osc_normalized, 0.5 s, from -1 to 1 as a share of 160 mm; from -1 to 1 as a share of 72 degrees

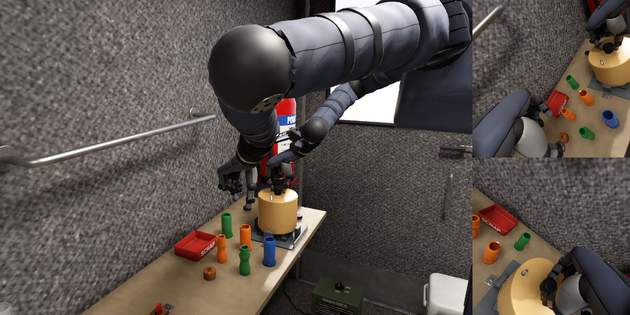R 464 -32 918, 1 0 -100, 99 11 1, 11, tips 15 29 124, 15 65 125, 6 45 62, -10 43 56, -22 42 50. L 423 223 977, 0 0 -100, -92 39 0, 29, tips 15 -17 124, 15 -77 125, 6 -44 74, -10 -40 66, -21 -39 60. Base. Camera -20 852 1305, 57 -78 -27, -81 -58 -2

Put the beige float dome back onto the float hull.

[0.001, 0.001, -0.008, 0.000, 0.000, 0.000, 0.64, -0.006, -0.138, 0.037, -0.017, 0.139, 0.036, 0.000, 0.000, 0.000, 0.000, 0.000, 0.000, 0.000, 0.000, 0.000, 0.000, 0.000, 0.000, 0.000, 0.000, 0.000, 0.40, 0.000, 0.000, 0.000, 0.000, 0.000, 0.000, 0.000, 0.000, 0.000, 0.000, 0.000, 0.000, 0.000, 0.000, 0.000, 0.000, 0.000, 0.000]
